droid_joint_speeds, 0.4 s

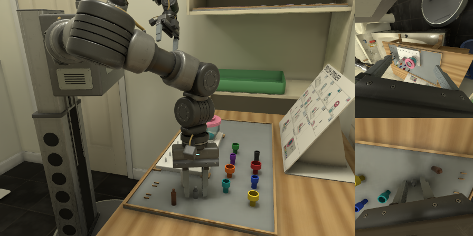R joints 106 61 -129 108 -69 -6 40, 441 -491 28, 1 -14 -99, -100 -7 0, 33. L joints 160 -17 146 140 71 34 157, 340 136 331, -6 -59 -80, 51 67 -53, 110. Torso joints 690. Base. Camera 420 -1072 440, -3 94 -35, 100 3 -2

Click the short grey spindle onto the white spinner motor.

[0.00, 0.00, 0.00, 0.00, 0.00, 0.00, 0.00, 0.94, 0.00, 0.00, 0.00, 0.00, 0.00, 0.00, 0.00, 0.00, 0.000, 0.000, 0.000, 0.000]
